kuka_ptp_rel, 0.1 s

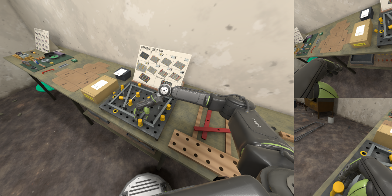R joints 68 39 -81 95 108 -53 -14, 418 -31 899, -40 22 -89, 42 91 4, 17, tips 15 30 124, 23 64 126, 6 60 125, -11 42 56, -22 42 51. L joints 74 108 -35 120 104 -86 20, 303 432 1178, 0 0 -100, -100 0 0, 96, tips 15 12 123, 21 -106 124, 4 -106 125, -13 -107 122, -28 -104 102. Torso joints 419. Base. Head -10 45. Camera 102 -13 1390, 70 -12 -71, -18 -98 0

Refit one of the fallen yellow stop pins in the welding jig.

R: PTP_REL {A1 -0.45, A2 -0.17, A3 -0.05, A4 -0.39, A5 -0.12, A6 0.20, A7 -0.45}
R: GRIP(2.2)
